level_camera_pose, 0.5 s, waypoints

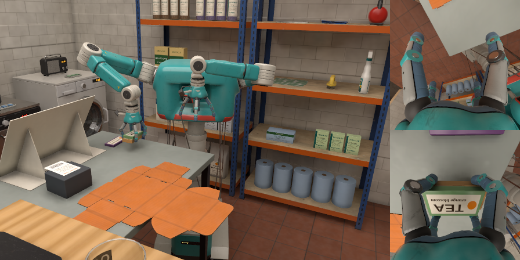R -285 564 1469, 1 100 1, 93 -1 38, 81, tips 0 -49 124, 46 0 123, 0 45 123, -44 0 123. L 16 416 1371, 0 100 0, -100 0 8, 126, tips 0 73 123, 73 0 123, 0 -73 123, -73 0 123. Base. Camera 1424, 1 34 94, 100 -2 0
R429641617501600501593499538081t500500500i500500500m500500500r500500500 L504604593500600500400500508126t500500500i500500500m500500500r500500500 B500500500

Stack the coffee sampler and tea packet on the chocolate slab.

R412639628501600501594498535066t500505500i486500498m501488499r511500499
